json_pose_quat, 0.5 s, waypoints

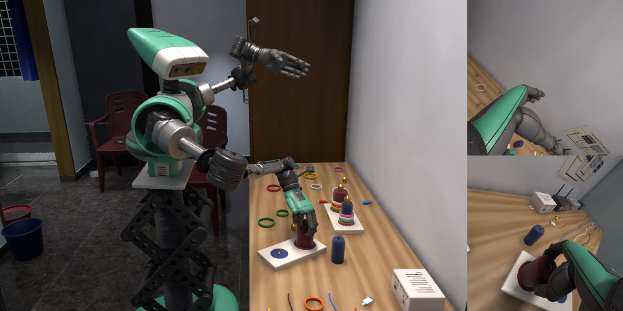R 481 -232 83, 1 0 -100, 47 -88 0, 49, tips 17 15 124, 24 79 126, 6 78 125, -10 43 56, -22 42 51. L 458 -63 611, 50 -84 -20, -80 -54 26, 96, tips 15 12 123, 21 -106 124, 4 -106 125, -13 -107 122, -28 -104 102. Base. Camera 309 -1353 742, -5 94 -33, 100 4 -4
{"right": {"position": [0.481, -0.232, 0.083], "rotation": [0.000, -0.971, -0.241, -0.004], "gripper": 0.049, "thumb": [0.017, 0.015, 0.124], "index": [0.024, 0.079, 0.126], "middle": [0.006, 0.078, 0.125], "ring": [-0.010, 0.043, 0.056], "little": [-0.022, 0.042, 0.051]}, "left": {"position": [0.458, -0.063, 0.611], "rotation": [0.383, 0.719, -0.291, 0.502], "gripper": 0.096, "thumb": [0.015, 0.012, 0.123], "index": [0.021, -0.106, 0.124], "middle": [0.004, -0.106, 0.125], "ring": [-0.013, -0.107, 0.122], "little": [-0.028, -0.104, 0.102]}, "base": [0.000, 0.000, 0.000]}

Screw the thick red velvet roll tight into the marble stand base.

{"right": {"position": [0.480, -0.233, 0.085], "rotation": [0.000, -0.929, -0.371, -0.001], "gripper": 0.033, "thumb": [0.020, 0.037, 0.120], "index": [0.022, 0.068, 0.124], "middle": [0.006, 0.067, 0.123], "little": [-0.021, 0.041, 0.052]}, "left": {"position": [0.459, -0.063, 0.611]}}
